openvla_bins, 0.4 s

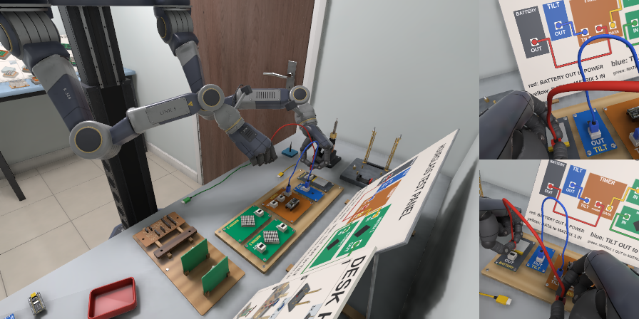R 72 4 738, 26 63 73, 73 37 -57, 0, tips 18 36 106, 19 54 108, 6 45 63, -10 43 56, -22 42 51. L 225 29 781, -24 96 14, -79 -28 55, 0, tips 17 -35 106, 19 -54 108, 7 -45 63, -10 -41 57, -22 -41 52. Base. Camera 491, 1 -85 -53

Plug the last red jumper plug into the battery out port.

128 128 128 128 128 128 1 128 128 128 128 128 128 128 128 128 128 128 128 128 128 128 129 129 129 128 128 128 1 128 128 128 128 128 128 128 128 128 128 127 127 128 128 128 128 128 128
